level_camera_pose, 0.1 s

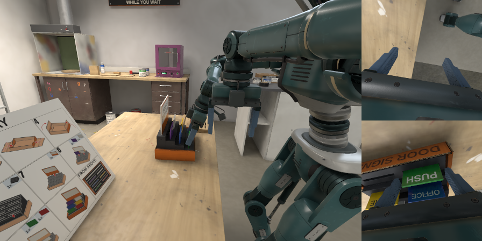R 41 322 668, -33 94 3, -7 1 -100, 93. L 137 193 441, 1 100 0, 99 -1 -15, 94. Base. Camera 399, 1 36 93, 100 -2 0
R510581417467594503493501400093 L534548360501600500599499485094 B500500500

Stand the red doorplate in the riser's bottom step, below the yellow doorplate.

R510575417467594503493501400093
